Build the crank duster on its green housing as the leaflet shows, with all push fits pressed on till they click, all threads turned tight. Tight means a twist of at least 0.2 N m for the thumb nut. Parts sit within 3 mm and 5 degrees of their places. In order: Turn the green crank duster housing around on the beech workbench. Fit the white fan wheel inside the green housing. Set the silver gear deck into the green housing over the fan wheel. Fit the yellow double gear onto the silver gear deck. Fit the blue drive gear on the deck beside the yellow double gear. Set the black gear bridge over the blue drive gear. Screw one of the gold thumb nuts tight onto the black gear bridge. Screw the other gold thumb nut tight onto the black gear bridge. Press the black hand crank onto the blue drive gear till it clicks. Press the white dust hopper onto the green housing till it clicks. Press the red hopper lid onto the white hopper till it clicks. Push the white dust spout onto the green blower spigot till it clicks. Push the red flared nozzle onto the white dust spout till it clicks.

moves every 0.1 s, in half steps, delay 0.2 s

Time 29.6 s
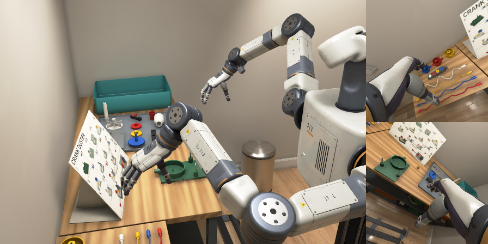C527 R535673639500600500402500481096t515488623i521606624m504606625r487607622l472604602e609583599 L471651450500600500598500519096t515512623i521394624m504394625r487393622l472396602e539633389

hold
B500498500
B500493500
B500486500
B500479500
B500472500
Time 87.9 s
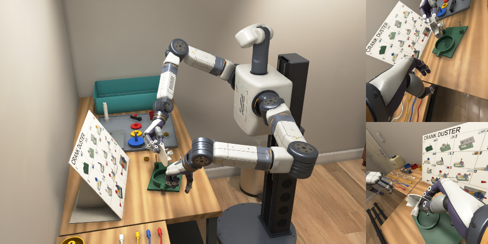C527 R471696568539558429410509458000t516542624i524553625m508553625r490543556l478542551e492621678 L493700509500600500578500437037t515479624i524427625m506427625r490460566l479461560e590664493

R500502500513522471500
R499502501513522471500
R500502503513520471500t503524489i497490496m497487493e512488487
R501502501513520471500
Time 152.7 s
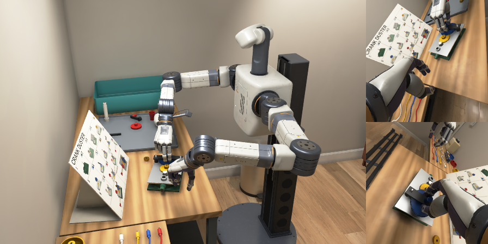C527 R479715584500600496490496401021t515531624i523567625m506566625r490543556l478542551e482670692 L495700513499600500577501437040t515480624i523425625m506425625r490459565l478461559e592662493

hold
hold
Rt501513496i499493498m500493497
Rt500505499i500497500m500497499
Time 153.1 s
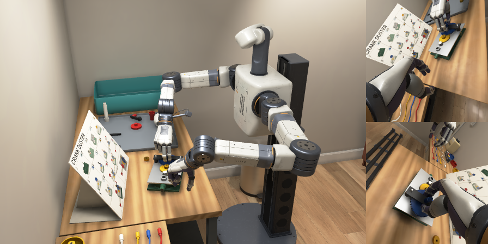C527 R478715584500600496490496401021t515531624i523567625m506567625r490543556l478542551e482670692 L495700513500600500577501437040t515480624i523425625m506425625r490459565l478461559e592662493

Rt500499500i500501500m500501500
Rt500497500i500503500m500503500
Rt500495500i500505500m500505500
Rt500491500i500507500m500506500r500499502l500499501
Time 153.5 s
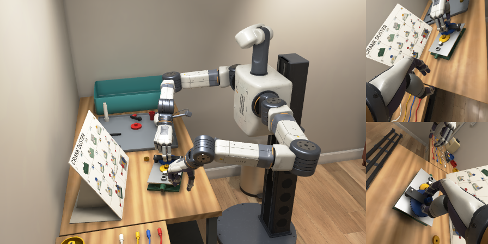C527 R479715584500600496490496401023t515529624i524568625m506568625r490543556l478542551e482670692 L494700513499600500577501437040t515480624i523425625m506425625r490459565l478461559e592662493

Rt500490500i500503500m500504500r500498506l501498505
Rt500491500r500499504l500498504
R500500500r500499503l501499506
R500488500t500497501r500498504
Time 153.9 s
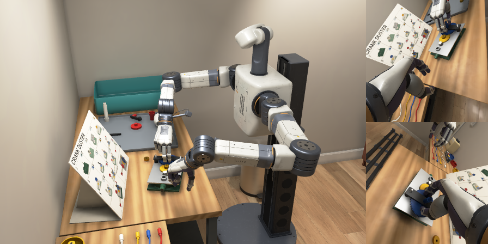C527 R479715584500600496490496401038t515520624i524574625m506573625r490541560l478540553e482670692 L494700513499600500577501437040t515480624i523425625m506425625r490459565l478461559e592662493

R500476500l501500504
R500468500t500502500
R501470501t500504500r500500502
R500480500r500501501
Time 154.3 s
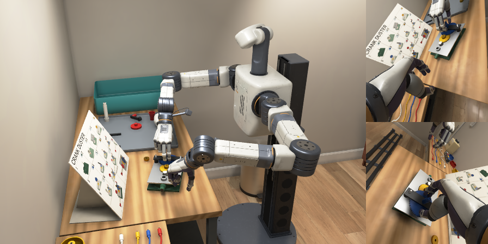C527 R478712584500600496490496401042t515516625i523573625m506574625r490539564l479539559e482668692 L494700513500600500577501437040t515480624i523425625m506425625r490459565l478461559e592662493

Rr500501501
Rr500501501
hold
hold
